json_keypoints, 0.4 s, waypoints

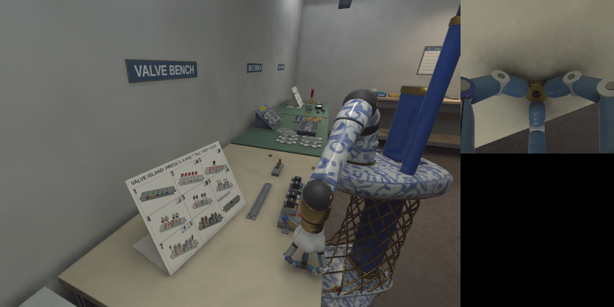R 472 399 3, 0 0 -100, -100 1 0, 19, tips 0 -19 132, 15 8 132, -15 8 132. Base. Camera 758 841 565, -12 -92 -38, -99 12 1
{"arm": {"points": [472.3, 398.1, 122.6, 491.8, 398.5, 2.6, 452.6, 398.8, 2.6], "thumb": [0.0, -18.6, 131.9], "index": [14.9, 8.3, 131.7], "middle": [-14.9, 8.4, 131.8]}, "base": [0.0, 0.0, 0.000]}

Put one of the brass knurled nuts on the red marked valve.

{"arm": {"points": [470.1, 381.9, 184.4, 482.0, 382.4, 64.4, 457.9, 382.6, 64.4], "thumb": [0.0, -13.6, 129.4], "index": [8.7, 5.3, 127.8], "middle": [-8.8, 5.3, 128.0]}, "base": [0.0, -0.1, 0.000]}
